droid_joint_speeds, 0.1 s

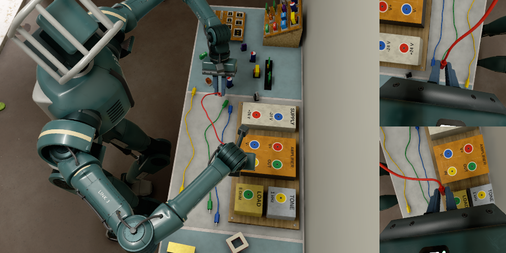R joints 94 46 -90 97 -77 71 -39, 502 -134 950, 10 39 -92, 100 -4 9, 14. L joints 92 57 -94 115 -79 67 -42, 423 154 915, 5 -40 -92, -99 11 -10, 14. Torso joints 335. Base. Camera 482 -697 2070, -11 51 -85, 99 12 -5

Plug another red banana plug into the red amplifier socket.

[-0.38, -0.20, 0.20, -0.40, 0.24, -0.53, -0.13, 1.00, -0.33, 0.03, 0.21, -0.52, 0.60, -0.33, -0.53, 1.00, 0.000, 0.000, 0.000, 0.00]
